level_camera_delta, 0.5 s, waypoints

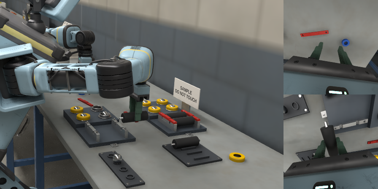R 3 460 1304, -1 100 -1, -44 1 90, 35. L -253 473 1809, 0 100 -1, -31 1 95, 50. Base. Camera 564, 2 28 96, 100 -6 0

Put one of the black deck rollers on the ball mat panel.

R389514557500500500465 L474530572501500501500 B500500500
